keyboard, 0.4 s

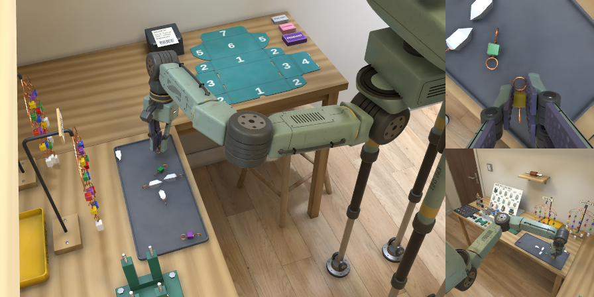R -220 929 955, -15 97 -19, -89 -4 46, 13. Base. Camera 983, -3 71 71, 100 4 0

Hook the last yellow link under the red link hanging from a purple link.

> a21 r22 s39 i1 q28 j19 x4
